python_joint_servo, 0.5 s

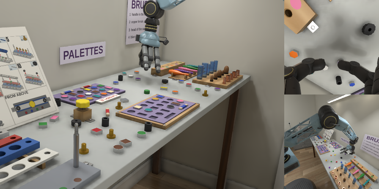R joints 47 55 32 79 -22 52 -131, 778 -350 50, 7 12 -99, -46 88 7, 27, tips 0 -26 158, 30 119 162, 0 24 160, -30 125 157. Torso joints 450. Camera 489 1177 375, 18 -94 -29, -98 -21 6
arm.servo_j([0.829, 0.961, 0.551, 1.382, -0.390, 0.903, -2.294])
arm.gripper.move(0.027)
arm.move_thumb(0.000, -0.026, 0.158)
arm.move_index(0.030, 0.119, 0.162)
arm.move_middle(0.000, 0.024, 0.160)
arm.move_ring(-0.030, 0.125, 0.157)
torso.move(0.450)

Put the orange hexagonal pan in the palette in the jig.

arm.servo_j([0.813, 1.127, 0.526, 1.041, -0.363, 1.016, -2.306])
arm.move_thumb(0.000, -0.027, 0.158)
arm.move_index(0.030, 0.125, 0.156)
arm.move_middle(0.000, 0.023, 0.160)
